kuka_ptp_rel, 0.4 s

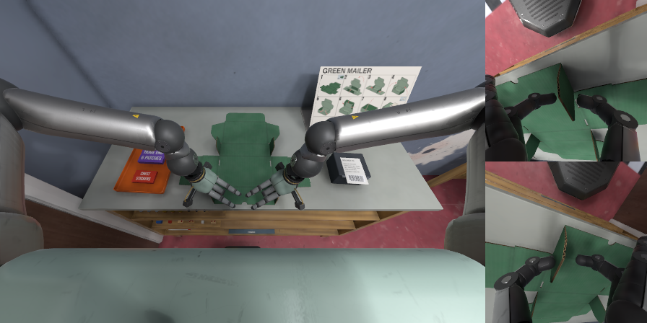R joints 96 40 -117 132 -58 -16 61, 374 -118 872, 8 19 -98, -43 89 13, 29, tips 0 -25 130, 23 103 129, 0 21 131, -23 103 129. L joints 94 39 -116 130 -59 -17 59, 383 112 869, 9 -18 -98, 46 88 -12, 29, tips 0 25 130, 23 -102 129, 0 -22 131, -23 -103 129. Torso joints 751. Base. Head 0 57. Camera 125 0 1464, 54 0 -84, 0 -100 0

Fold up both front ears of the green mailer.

R: PTP_REL {A1 -3.24, A2 2.78, A3 1.40, A4 2.49, A5 2.01, A6 -11.63, A7 19.55}
R: GRIP(23.7)
R: SET_thumb({thumb_x 0.0, thumb_y 0.3, thumb_z -0.7})
R: SET_index({index_x 0.0, index_y -0.2, index_z -0.5})
R: SET_middle({middle_x 0.0, middle_y -1.1, middle_z -0.1})
R: SET_ring({ring_x 0.0, ring_y -0.2, ring_z -0.5})
L: PTP_REL {A1 -2.46, A2 2.15, A3 0.98, A4 1.77, A5 2.04, A6 -9.48, A7 14.34}
L: GRIP(23.6)
L: SET_thumb({thumb_x 0.0, thumb_y -0.1, thumb_z -0.9})
L: SET_index({index_x 0.0, index_y -1.1, index_z -0.2})
L: SET_middle({middle_x 0.0, middle_y 1.0, middle_z -0.2})
L: SET_ring({ring_x 0.0, ring_y 0.9, ring_z 0.4})
